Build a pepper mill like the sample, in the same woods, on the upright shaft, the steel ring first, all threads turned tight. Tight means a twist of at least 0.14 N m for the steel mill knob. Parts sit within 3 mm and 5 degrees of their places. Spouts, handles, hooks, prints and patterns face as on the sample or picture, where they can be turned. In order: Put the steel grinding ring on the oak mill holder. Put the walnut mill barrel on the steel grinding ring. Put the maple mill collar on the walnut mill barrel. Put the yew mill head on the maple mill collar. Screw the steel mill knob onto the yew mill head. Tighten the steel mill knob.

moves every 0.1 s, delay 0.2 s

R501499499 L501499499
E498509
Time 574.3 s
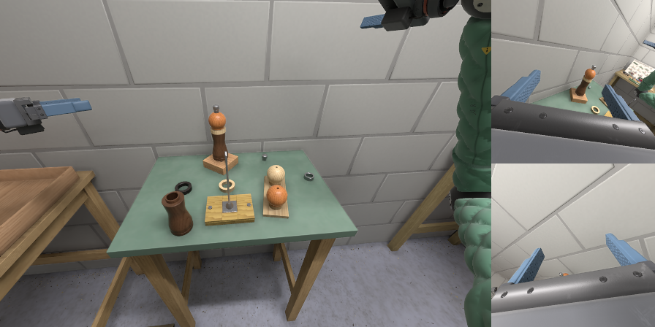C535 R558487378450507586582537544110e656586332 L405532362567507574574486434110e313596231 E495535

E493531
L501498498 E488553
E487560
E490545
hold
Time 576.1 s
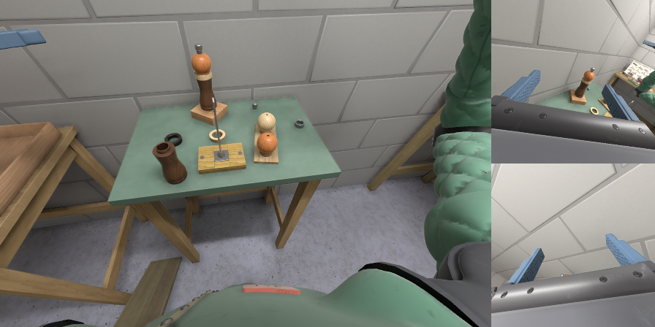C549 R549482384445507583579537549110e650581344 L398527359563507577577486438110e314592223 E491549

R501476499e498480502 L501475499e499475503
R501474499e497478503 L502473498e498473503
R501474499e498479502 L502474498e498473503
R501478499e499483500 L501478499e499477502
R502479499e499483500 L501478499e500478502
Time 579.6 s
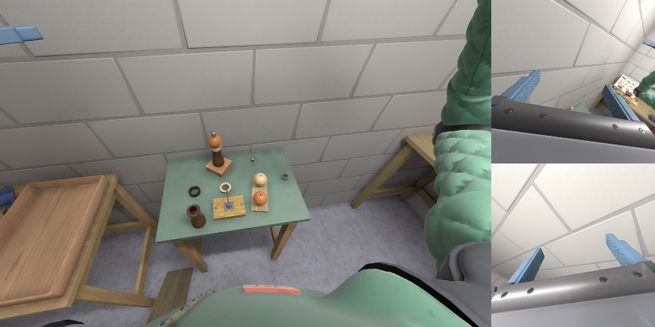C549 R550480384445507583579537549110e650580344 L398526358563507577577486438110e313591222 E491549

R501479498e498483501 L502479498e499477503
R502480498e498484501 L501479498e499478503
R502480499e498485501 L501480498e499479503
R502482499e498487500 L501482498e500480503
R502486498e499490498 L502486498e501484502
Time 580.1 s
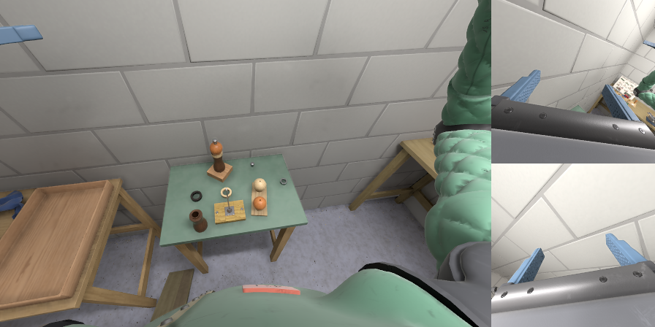C549 R550480383445507583579537549110e650580344 L398525358563507577577486438110e313591222 E491549

R502489498e500493498 L502489498e501487502
R502493499e500498499 L502492498
R502496499
hold
L501498499
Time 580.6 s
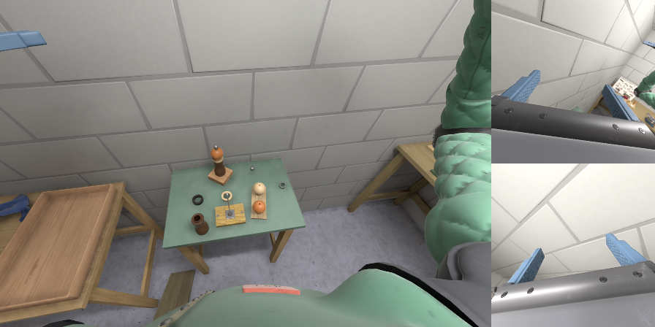C549 R550482384445507583579537549110e650581343 L398527358563507577577486438110e314592222 E491549

hold
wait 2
R501499498
R498500498501498499500
R493502497501496498500e499503500
R488504496502494497500e501502498
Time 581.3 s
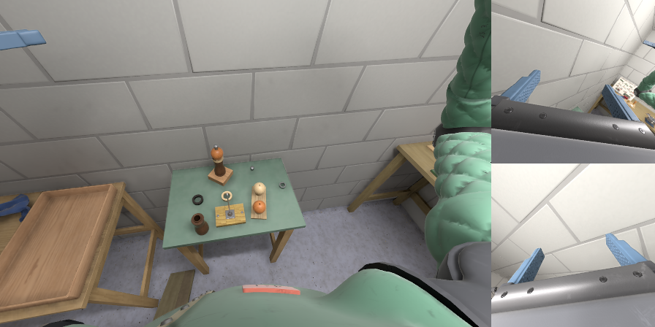C549 R549482383445507583579537549110e650581343 L398527358563507577577486438110e314591222 E491549

R483505494503492496500e500503499
R479508492503489495500e499504499
R474510489504487494500e500504499
R471512487505485494500e500503498
R468514485505483495500e501504497
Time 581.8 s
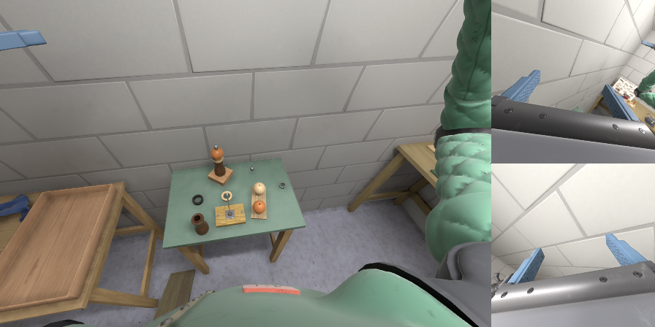C549 R541485382436508576574530560110e651581342 L398527358563507577577486438110e314592222 E491549

R466515483505481495500e504503496
R466516480506481496500e504503496
R466517477506479498500e503505496
R468516475506479501500e503506495
R470515474506479503500e505505494
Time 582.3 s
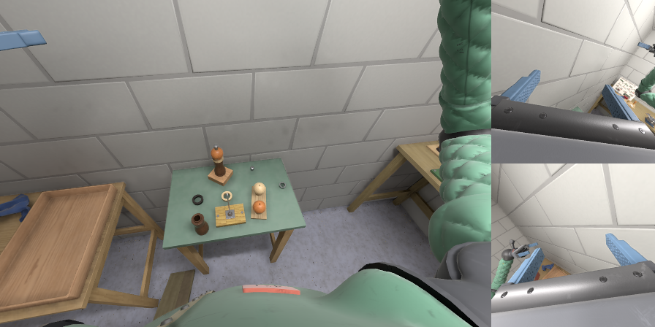C549 R523493374416509554554516582110e653581340 L398527358563507577577486438110e314592222 E491549

R472515474505479505500e505504494
R476513475504481508500e504504494
R480510478503483511500e504505494
R485508482502486513500e504505494
R489507489501490515500e504505494
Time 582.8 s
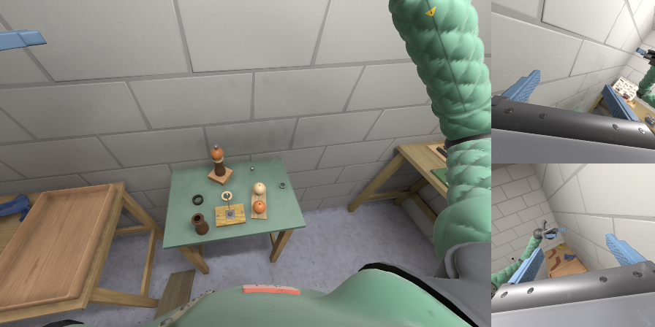C549 R506502361402499520519510598110e657582337 L398527358563507577577486438110e314591222 E491549

R492507495499494517500e503506494
R496507503497498517500e503506494
R500510512495503517500e504507493
R503514519493507515500
R506521526491511513500e504508493
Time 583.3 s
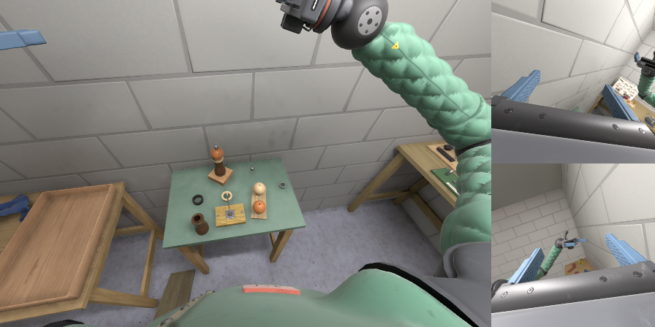C549 R500507357404471504501512599110e661582332 L398527358563507577577486438110e314591222 E491549

R508529532489516511500e506507492
R511539536488519507500e506505491
R514549537487521503500e507503490
R518557536486523499500e507501490
R521564532485523495500e507500490
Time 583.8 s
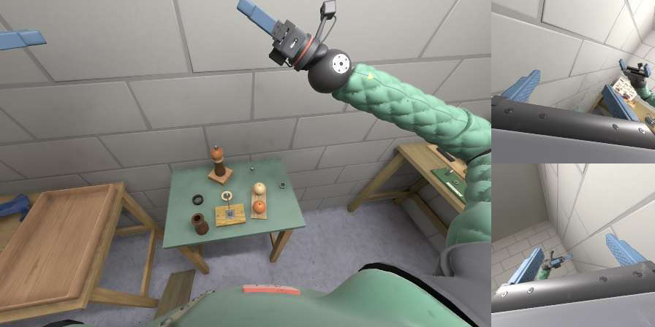C549 R503521373417455532519531593110e665583327 L398527358563507577577486438110e314591222 E491549

R524572529483524491500e508499490
R527576523483523488500e507498491
R530579515483521485500e507499490
R533580508483520482500
R535579501483518480500
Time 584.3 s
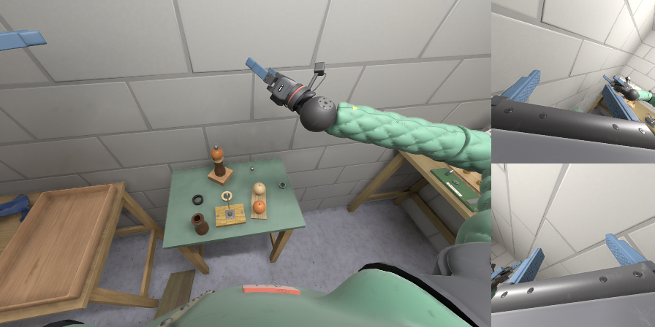C549 R513557390436478574558549565110e670583320 L398527358563507577577486438110e314592222 E491549

R536575495483516480500
R535569489483513480500
R535565484484511480500
R534557481485509481500e503496495
R531548480486508482500
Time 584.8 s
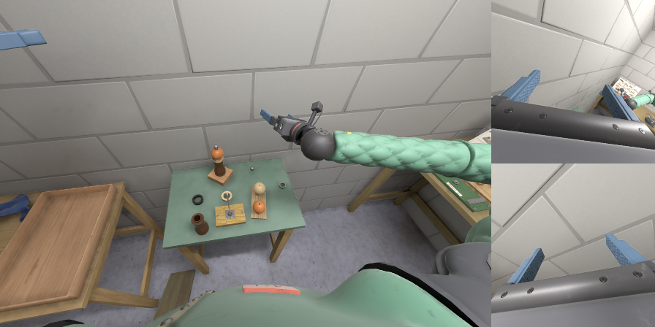C549 R531599390462522590589536528110e675582313 L398527358563507577577486438110e314591222 E491549

R529542480487506484500
R525536480488505486500
R521527482491504488500
R517521485493502491500
R513515488494501494500
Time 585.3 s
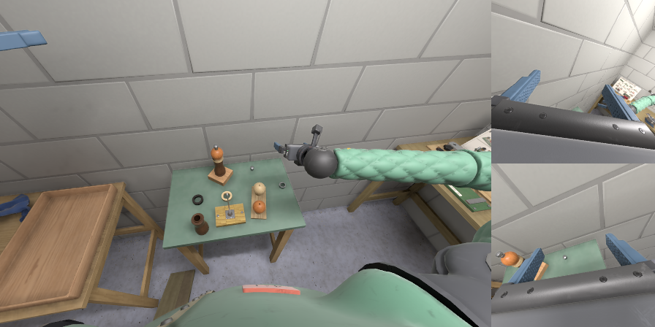C549 R547625380486552585599510510110e678581309 L398527359563507577577486438110e314592222 E491549

R508508492496501496500
R504503496
hold
hold
hold
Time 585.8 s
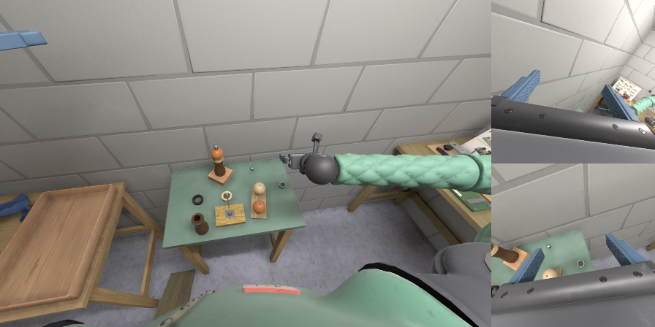C549 R553632375494560580600500507110e678581308 L398527359563507577577486438110e314591222 E491549

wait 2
R501498498
hold
R502498498
hold
R501499499
R500502499
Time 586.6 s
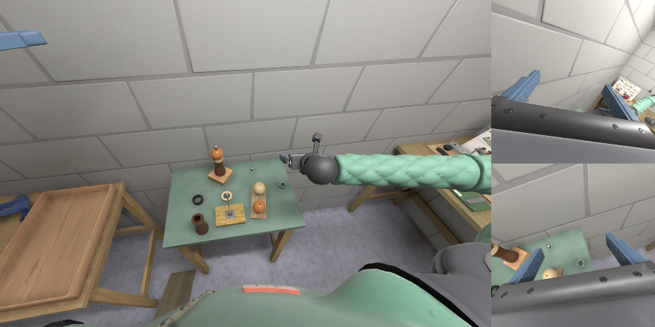C549 R553632375494560580600500507110e679581308 L398527359563507577577486438110e314591222 E491549

R500512500
R500525501500500500460
R500537502500500500460e493514506
R501544502500500500460
R501546501500500500460
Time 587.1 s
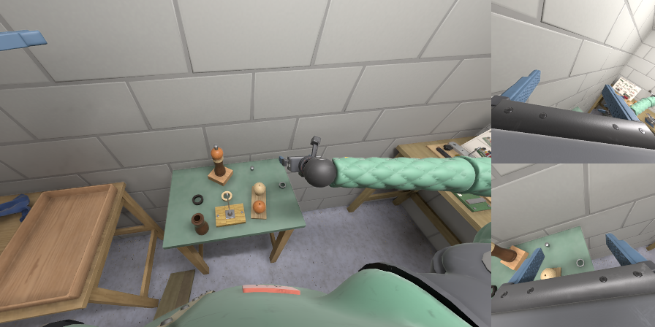C549 R552637375494560580600500507110e678584308 L398527359563507577577486438110e314591223 E491549

R499547500500500500471
R499546501
R500547502
R500546503
R500542503e488518506
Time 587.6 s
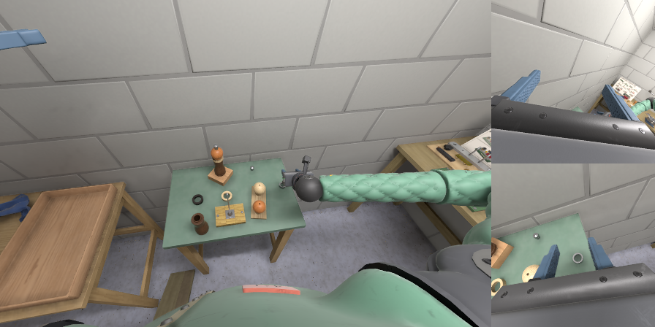C549 R552662377494560580600500507051e673594309 L398527359563507577577486438110e314591222 E491549

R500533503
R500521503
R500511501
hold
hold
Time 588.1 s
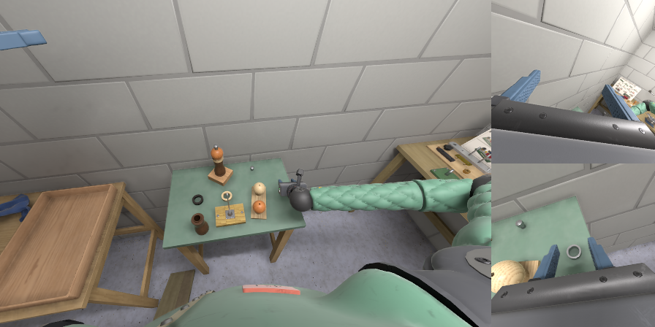C549 R551683379494560580600500507051e669603311 L398527359563507577577486438110e314591222 E491549

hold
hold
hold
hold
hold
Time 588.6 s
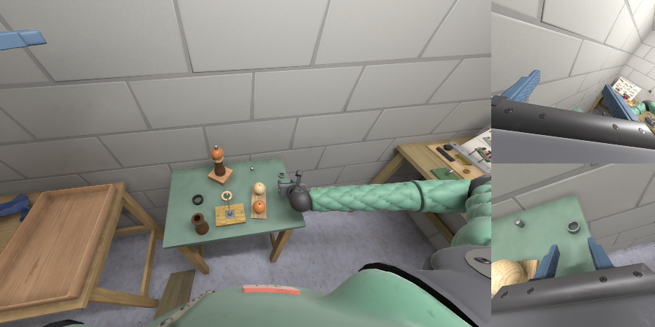C549 R551684379494560580600500507051e669603311 L398527359563507577577486438110e314591222 E491549

R501498510500503500500
R501496522501506500500
R500494533501508500500
R499494538501510500500
R500496534501509500500
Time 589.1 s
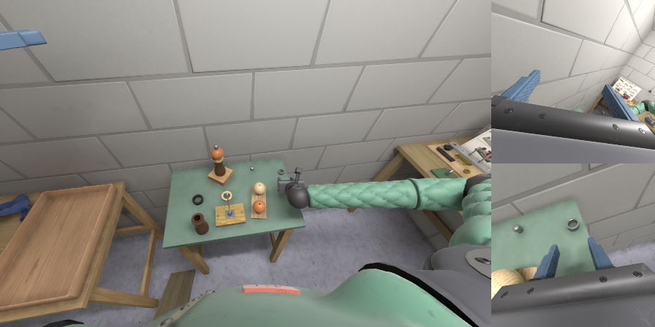C549 R551683384498560580600500503051e667604313 L398527359563507577577486438110e314591223 E491549

R501500523501506500500
R502501511501503500500
R501500502
hold
hold
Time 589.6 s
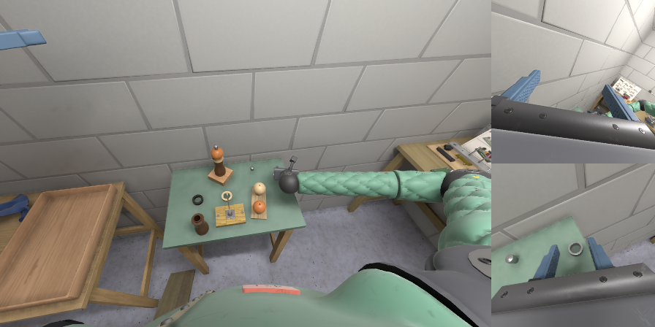C549 R551682398508558581600500490051e661608319 L398527358563507577577486438110e314591222 E491549

R502511507e492503507
R502523514
R502526513
R502522508
R502512502
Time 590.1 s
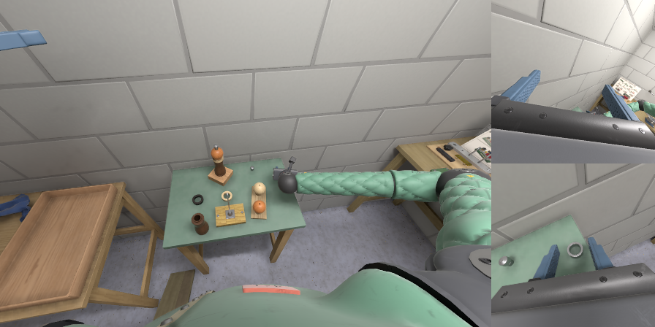C549 R551687402508558581599500490051e658609321 L398527359563507577577486438110e314591222 E491549

hold
hold
R501498500500501500460
R500499500500501500460
R500499500500500500460
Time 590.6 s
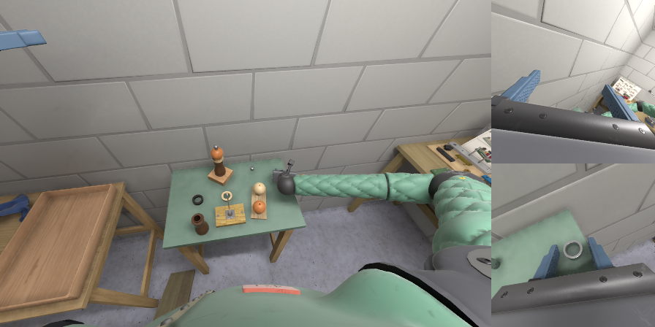C549 R552694404508558581600500490051e657612321 L398527358563507577577486438110e314592222 E491549

R501499499500500500468
hold
hold
R499492497
R495484494500499500500
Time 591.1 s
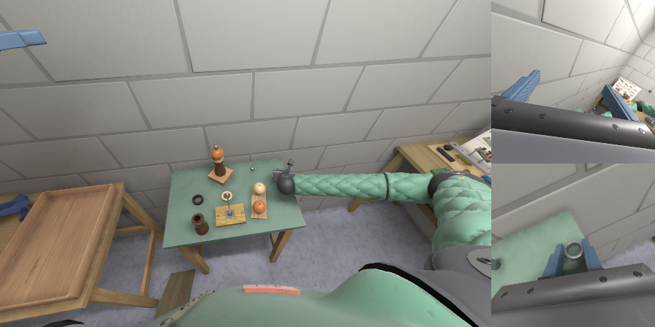C549 R552694404509558581599500489032e656612321 L398527358563507577577486438110e314591222 E491549

R485475485500497500500
R476469477500495500500
R471466471501495501500
R468465469501495501500
R466465468500495500500e489501513
